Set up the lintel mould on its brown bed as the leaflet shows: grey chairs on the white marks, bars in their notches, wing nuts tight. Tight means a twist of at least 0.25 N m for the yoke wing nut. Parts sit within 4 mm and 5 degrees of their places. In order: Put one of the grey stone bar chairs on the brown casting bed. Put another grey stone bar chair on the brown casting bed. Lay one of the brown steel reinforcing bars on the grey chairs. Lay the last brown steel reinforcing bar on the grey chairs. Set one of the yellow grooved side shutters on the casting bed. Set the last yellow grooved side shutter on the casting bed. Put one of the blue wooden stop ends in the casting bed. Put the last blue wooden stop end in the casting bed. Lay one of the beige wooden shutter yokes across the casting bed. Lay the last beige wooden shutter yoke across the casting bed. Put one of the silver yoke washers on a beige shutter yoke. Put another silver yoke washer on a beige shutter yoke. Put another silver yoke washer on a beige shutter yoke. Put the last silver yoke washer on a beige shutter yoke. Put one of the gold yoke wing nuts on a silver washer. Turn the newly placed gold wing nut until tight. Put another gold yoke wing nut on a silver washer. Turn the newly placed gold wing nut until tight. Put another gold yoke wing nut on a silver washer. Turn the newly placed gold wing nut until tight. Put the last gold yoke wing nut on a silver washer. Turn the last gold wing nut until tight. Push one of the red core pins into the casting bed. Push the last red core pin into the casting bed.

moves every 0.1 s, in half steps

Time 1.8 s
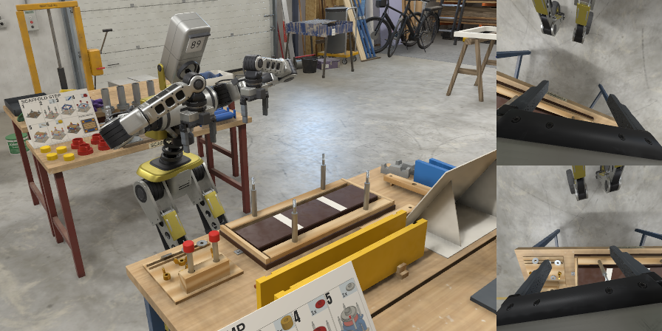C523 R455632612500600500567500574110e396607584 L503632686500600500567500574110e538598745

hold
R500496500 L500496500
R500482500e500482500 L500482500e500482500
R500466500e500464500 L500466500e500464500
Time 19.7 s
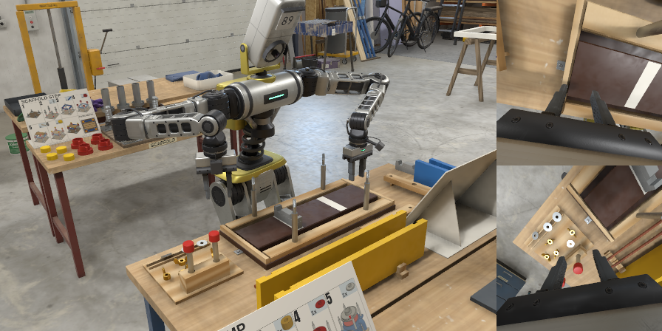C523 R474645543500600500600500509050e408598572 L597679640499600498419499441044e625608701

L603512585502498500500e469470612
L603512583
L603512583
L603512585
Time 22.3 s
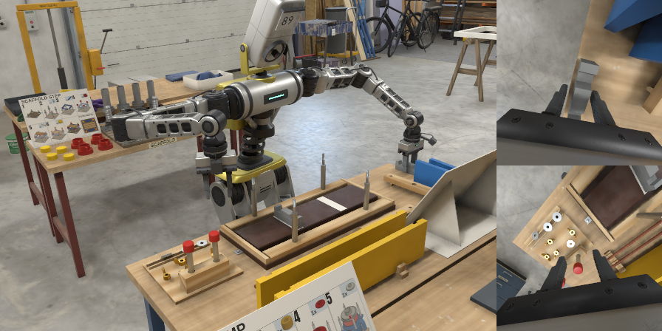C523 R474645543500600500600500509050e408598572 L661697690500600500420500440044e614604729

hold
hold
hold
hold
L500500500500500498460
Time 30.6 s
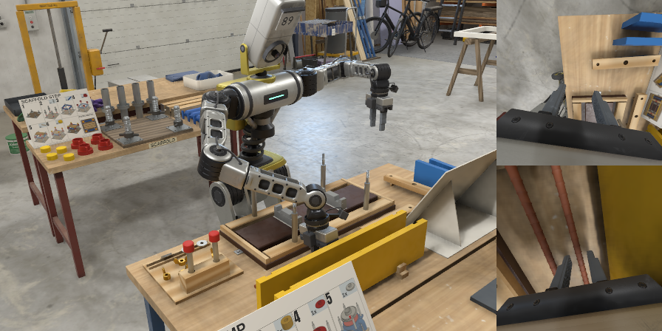C523 R545696524510599486556483419030e473617541 L621645678500600499535499406050e599598746

hold
hold
hold
R498498502
R498482502
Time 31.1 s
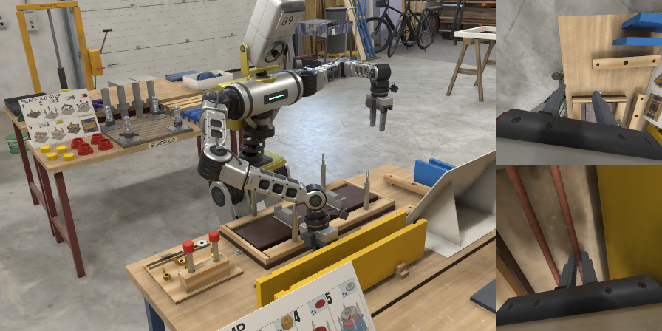C523 R545696524510599486556483419011e473617541 L621645678500600499535499406050e599598746

R498460506
R502432522
R505412540
R507406568
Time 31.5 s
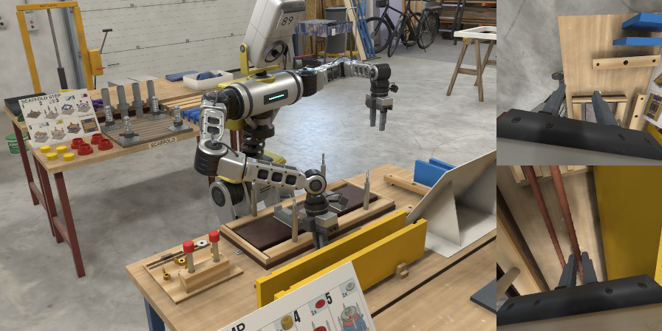C523 R545684529510599486556483419011e470612540 L621645678500600499535499406050e599598746

R509406590
R509406600
R509406600e524462498
R509410602e530460498
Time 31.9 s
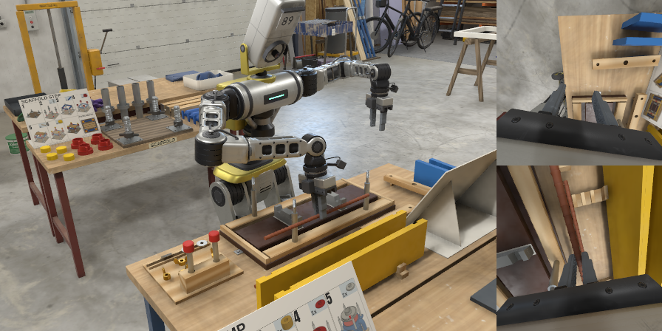C523 R547664548510599486556483419011e472605539 L621645678500600499535499406050e599598746

R509418604e544464501
R509448602e550476503
R509484596
R507536590
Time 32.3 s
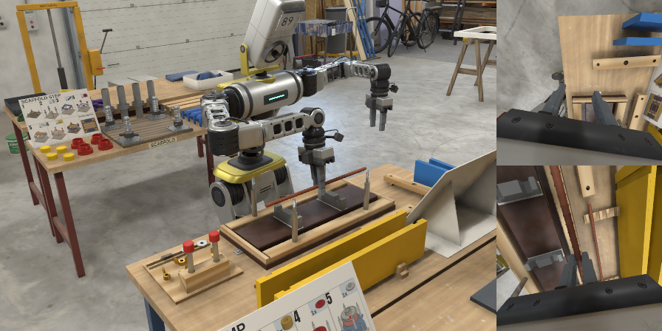C523 R549653570510599486556483419011e482600540 L621645678500600499535499406050e599598746

R507574584
R507596576
R507594568
R505572550
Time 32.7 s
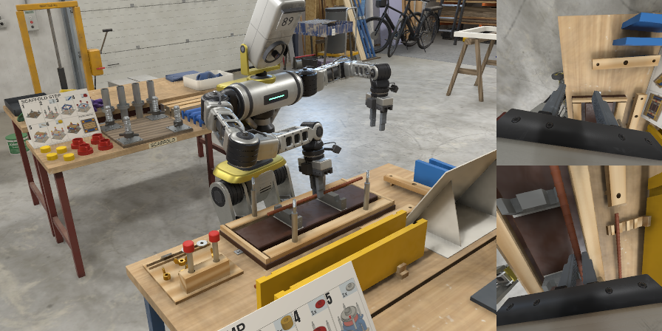C523 R551670584510599486556483419011e494611544 L621645678500600499535499406050e599598746

R500548532
R500522516
hold
R500498500
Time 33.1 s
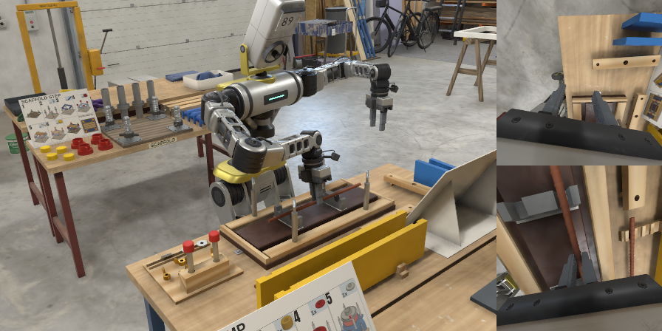C523 R551679590510599486556483419011e497615546 L621645678500600499535499406050e599598746

hold
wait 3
R500512498
R500526498500502502500
R498528498
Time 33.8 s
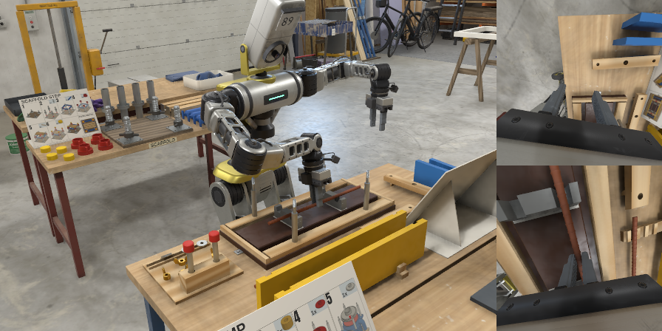C523 R551682590509599486556484419011e496617546 L621645678500600499535499406050e599598746

R500520500
R500512502
hold
hold
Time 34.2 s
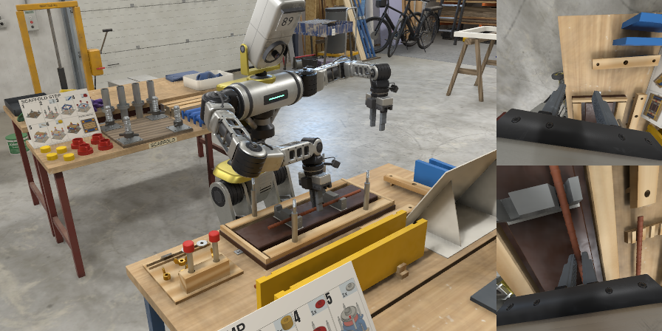C523 R551685590509599486556484419011e496618547 L621645678500600499535499406050e599598746

R500502500498500500515
hold
hold
hold
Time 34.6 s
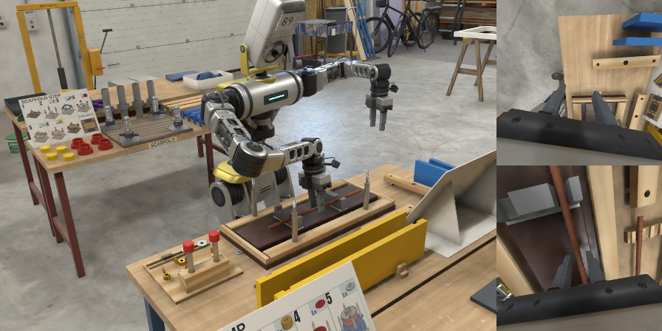C523 R551685590509599486556483419026e497618547 L621645678500600499535499406050e599598746

R498496500
R500480500
R500462496502500500504
R498446484
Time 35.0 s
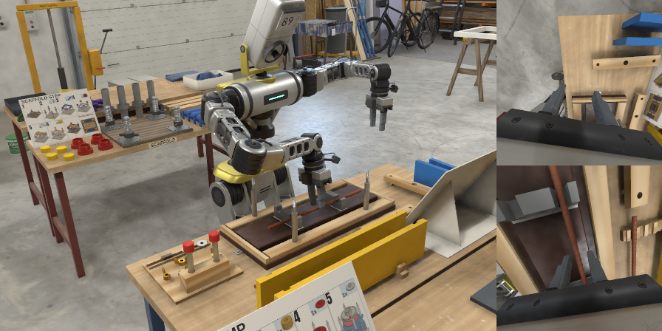C523 R551679590509599486556484419030e496616546 L621645678500600499535499406050e599598746

R492442466502500502500
R485460434504500504500
R479480404508500504500
R474492384510500506500
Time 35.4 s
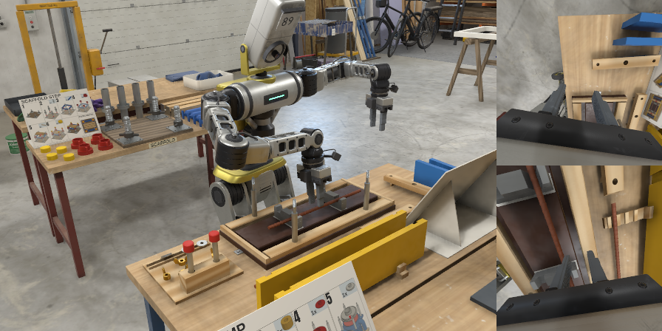C523 R547672573507599491556488418030e485610541 L621645678500600499535499406050e599598746

R474496378508500506500
R474496376508500506500
R472500378508500506500e448486497
R475512392508500506500e464490498
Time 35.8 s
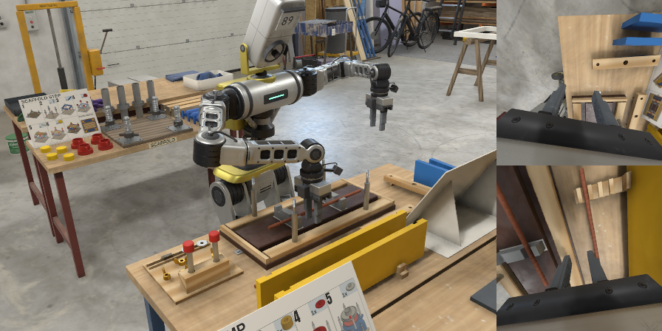C523 R542671550503600496556496418030e470607539 L621645678500600499535499406050e599598746

R481530412506498504500
R487558436504498502500
R491578456502500502500
R494572474
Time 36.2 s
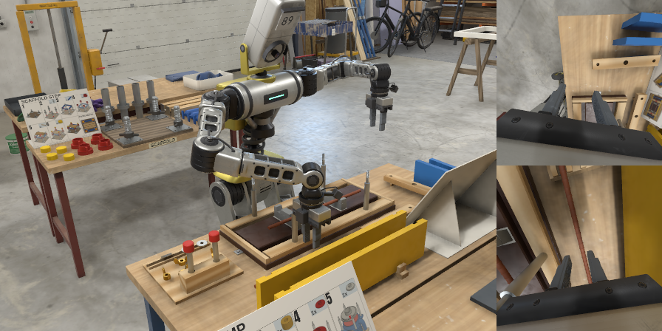C523 R538685535500600501557501418030e468610540 L621645678500600499535499406050e599598746

R496552486
R498526494
R500508498500500500500
hold
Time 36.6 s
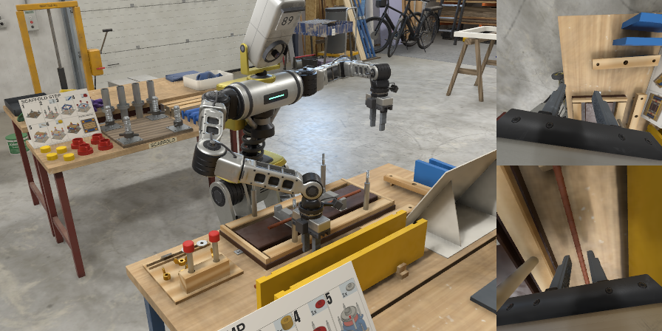C523 R538690533500600501557501418030e469613540 L621645678500600499535499406050e599598746

hold
hold
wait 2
R502516502
R504532502
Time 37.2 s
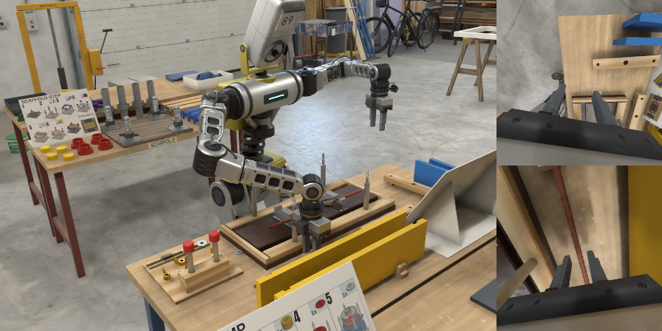C523 R538692534500600501557501418030e470614541 L621645678500600499535499406050e599598746

R502534502
R500526500
R500514500
R500506500
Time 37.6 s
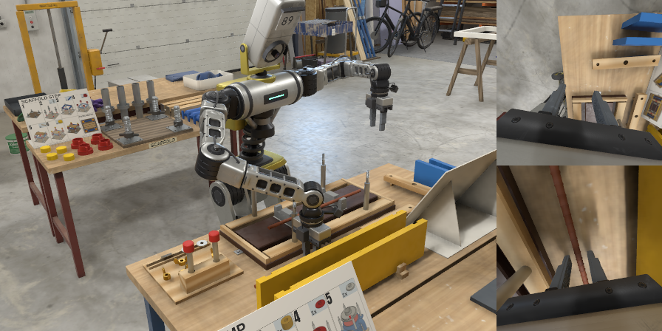C523 R539696534500600501557501418030e471616541 L621645678500600499535499406050e599598746

hold
hold
R500500500500498500470
hold
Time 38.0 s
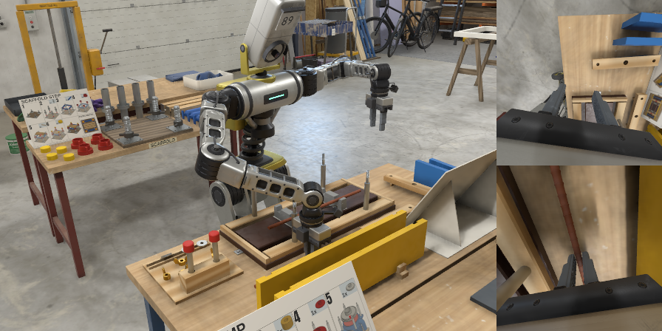C523 R539696534500600501558501418011e471617541 L621645678500600499535499406050e599598746

R500500500500500500500
hold
R500496500
R500482500
R502462502
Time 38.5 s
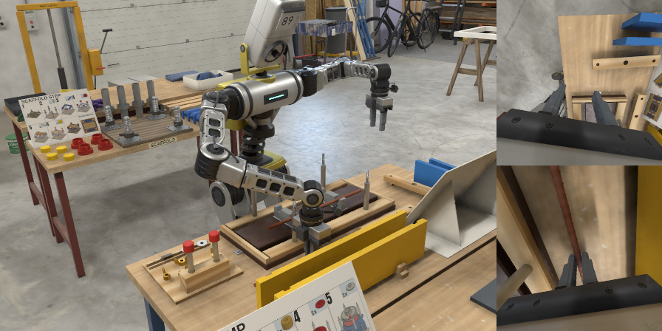C523 R538694534500600501557501418011e471616541 L621645678500600499535499406050e599598746

R502438508
R500418516
R500400532
R503392546
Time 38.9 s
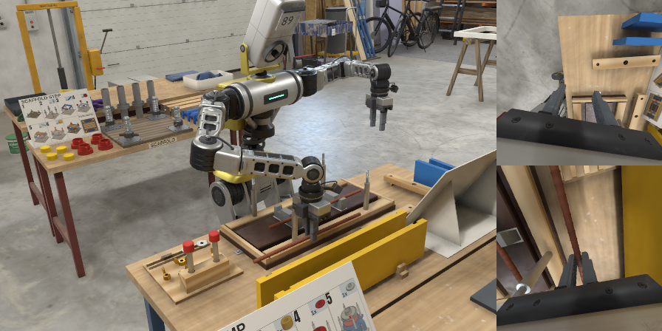C523 R539676539500600500557500418011e468610540 L621645678500600499535499406050e599598746

R503392562e498456496
R501398572e502454496 Le500502500
R501410578
R501430584
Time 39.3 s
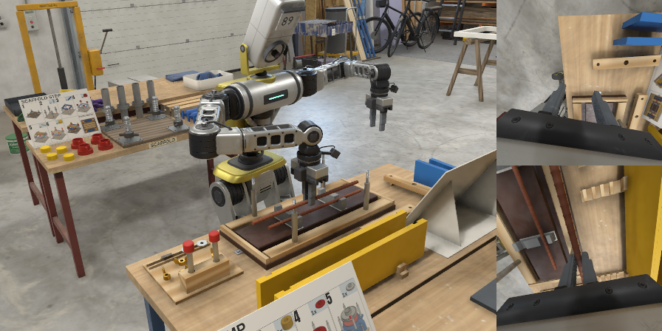C523 R539656554500600500557500418011e468601539 L621645678500600499535499406050e599598746

R505466590
R503506598
R503538602
R503556604
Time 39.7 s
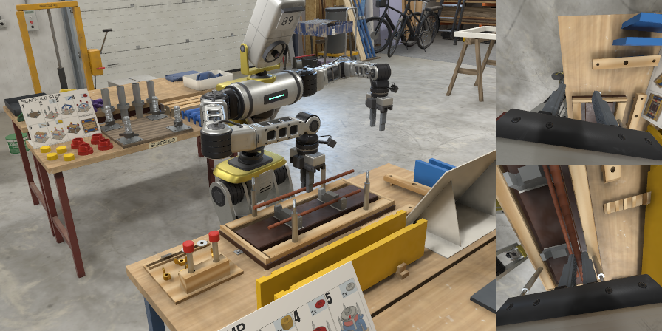C523 R540659575500600500557500418011e476601539 L621645678500600499535499406050e599598746

R503566606
R503566604
R503562598
R501556586
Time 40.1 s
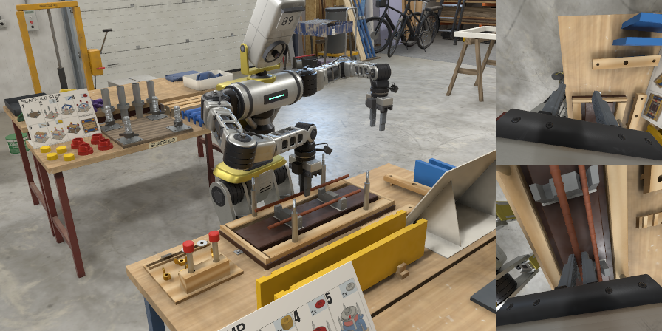C523 R541672594500600500557500418011e490611543 L621645678500600499535499406050e599598746

R501544564
R501530542
R500514520
R500502506
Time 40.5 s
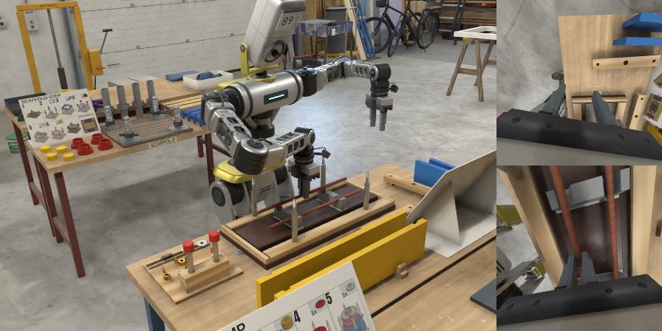C523 R541679605500600501557501418011e498617547 L621645678500600499535499406050e599598746

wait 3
R500498500500502500500
hold
hold
R500512498e502498502
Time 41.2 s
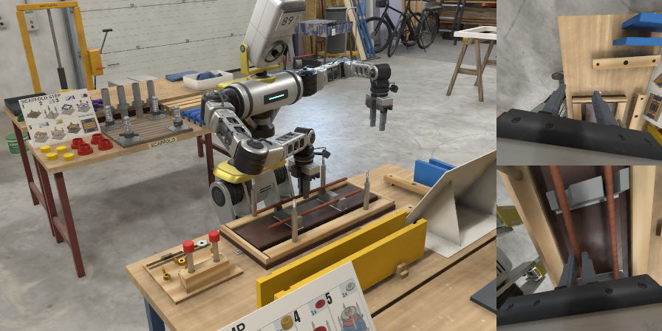C523 R541679605500600501557501418011e498617547 L621645678500600499535499406050e599598746

R500526498
R500528498
R500522500498498500500
R500510500
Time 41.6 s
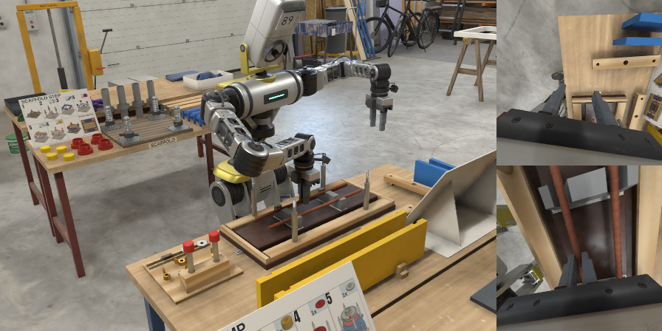C523 R541684604500600501557501418011e498619547 L621645678500600499535499406050e599598746

hold
hold
R498502500500500502515
hold
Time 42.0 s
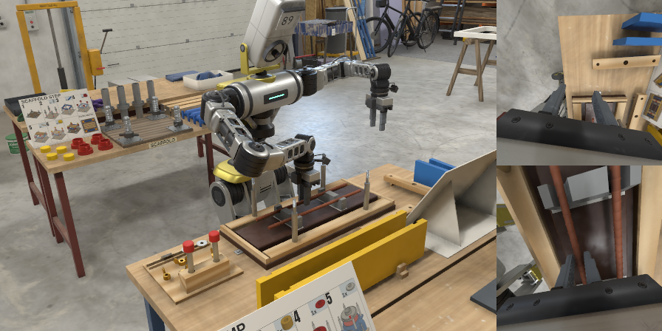C523 R541685604500600500557500418027e498619548 L621645678500600499535499406050e599598746

hold
hold
R500488500
R500468500
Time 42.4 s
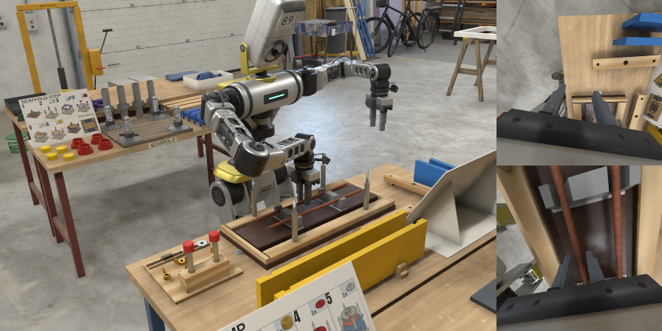C523 R541683604499600500557500418026e498618548 L621645678500600499535499406050e599598746

R502450490500500500514
R506440472
R509446442
R513466406
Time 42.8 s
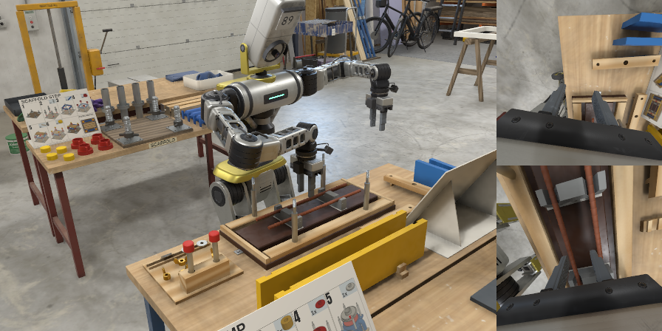C523 R542673598499600500557500418040e494611544 L621645678500600499535499406050e599598746

R516480382502502500500
R518484372
R518486368
R518486366
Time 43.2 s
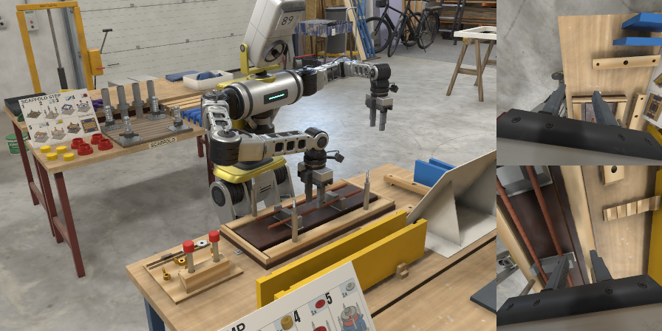C523 R546669567500600501557501418040e481606540 L621645678500600499535499406050e599598746

R518486368
R518486368
R518486368
R518486368
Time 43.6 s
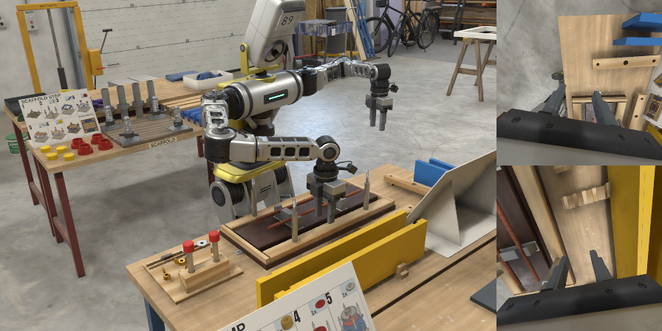C523 R549666542499600501557502418040e477604540 L621645678500600499535499406050e599598746

R518486372
R518488378
R515490398
R511494428
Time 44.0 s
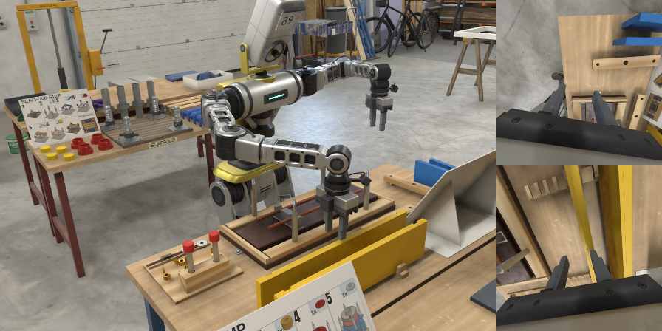C523 R552663515500600502556502417040e485603541 L621645678500600499535499406050e599598746

R507496458
hold
R502500498498500498500
hold
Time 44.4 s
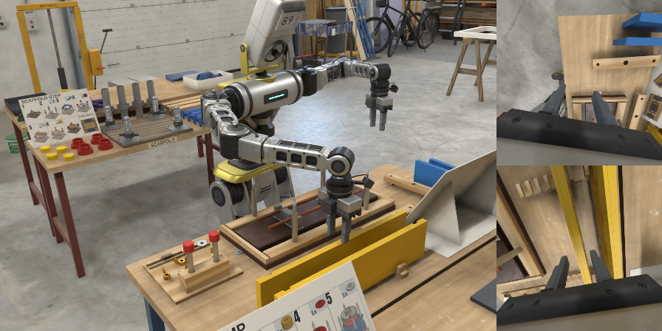C523 R553663511500600501557501418040e488603541 L621645678500600499535499406050e599598746

hold
hold
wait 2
R506516502500498500500
R510534502
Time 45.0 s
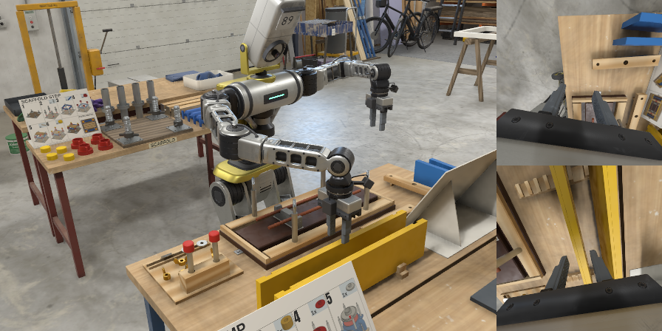C523 R553664511501600501557500418040e488604541 L621645678500600499535499406050e599598746

R508554502
R502560500
R500550500
R498534500
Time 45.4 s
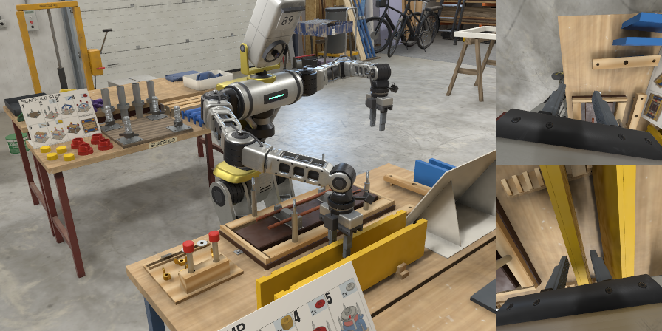C523 R554675511500600501557501418040e490609543 L621645678500600499535499406050e599598746

R500518502
hold
hold
hold
R500498500500500500460
